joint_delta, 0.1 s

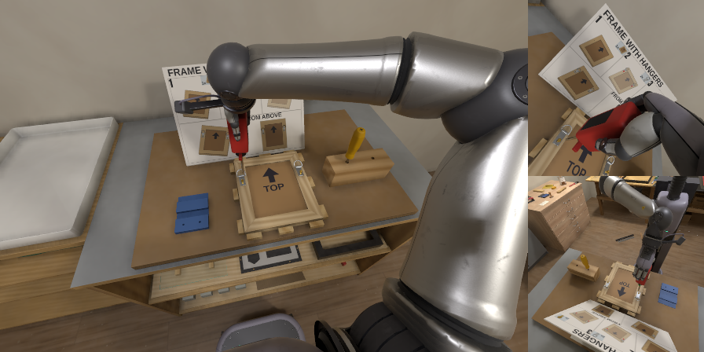R joints 137 30 63 104 -88 -71 78, 515 -36 260, 0 0 -100, 99 -15 0, 36, tips 12 15 104, 16 63 105, 3 63 105, -11 62 102. Torso joints 762. Base. Head -12 52. Camera 125 -16 578, 60 -13 -79, -21 -98 0

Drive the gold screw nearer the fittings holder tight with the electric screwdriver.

R489489496504487510519485t501538485i500477493m501486496r501494499 B500500500
